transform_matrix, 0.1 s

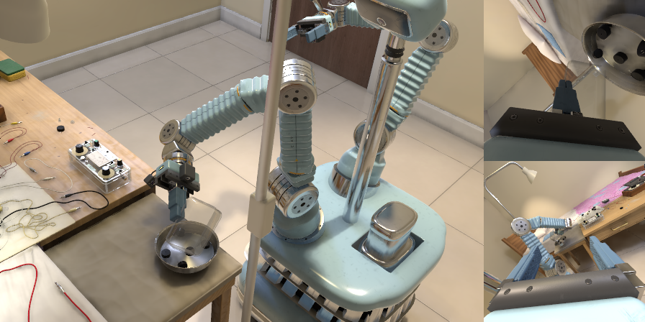R 315 -62 889, -6 100 -7, 92 3 -39, 94. L 101 566 724, -74 63 -25, -39 -69 -61, 0. Camera -572 1119 1568, 52 -59 -62, -71 -70 7
right matrix: 0.382 0.922 -0.057 0.315 0.086 0.026 0.996 -0.062 0.920 -0.386 -0.070 0.889; gripper: 0.094
left matrix: 0.557 -0.385 -0.736 0.101 0.356 -0.690 0.631 0.566 -0.750 -0.613 -0.247 0.724; gripper: 0.000

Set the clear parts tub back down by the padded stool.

right matrix: 0.381 0.923 -0.056 0.315 0.086 0.025 0.996 -0.061 0.920 -0.385 -0.070 0.889
left matrix: 0.692 -0.326 -0.644 0.087 0.283 -0.697 0.658 0.568 -0.664 -0.638 -0.390 0.730
